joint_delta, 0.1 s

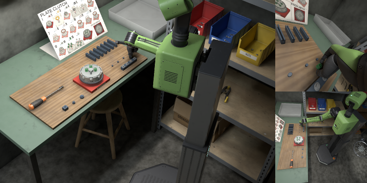R joints 4 36 96 -92 77, 441 -468 884, -1 0 -100, 22 -98 0, 15, tips 15 26 124, 15 68 125, 6 44 74, -10 41 66. Torso joints 789. Base. Camera -230 1237 2317, 25 -68 -69, -93 -37 4

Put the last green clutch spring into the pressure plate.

R496501501507502500t500500500i500500500m500500500r500500500 B500500500
